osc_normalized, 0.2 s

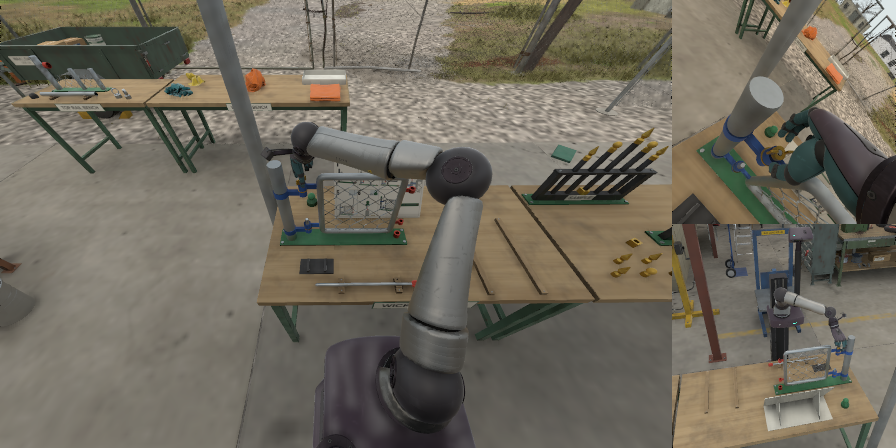R 636 276 1117, 0 0 -100, 94 33 0, 42, tips 16 18 125, 24 75 125, 6 76 125, -10 40 66, -21 39 59. Base. Head 0 50. Camera 20 154 1612, 64 0 -77, 0 -100 0

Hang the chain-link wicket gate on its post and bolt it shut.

[-0.007, 0.000, -0.005, 0.008, 0.004, 0.153, 0.13, 0.000, 0.000, 0.000, 0.000, 0.000, 0.000, 0.000, 0.000, 0.000, 0.000, 0.000, 0.000, 0.000, 0.000, 0.000, 0.000, 0.000, 0.000, 0.000, 0.000]
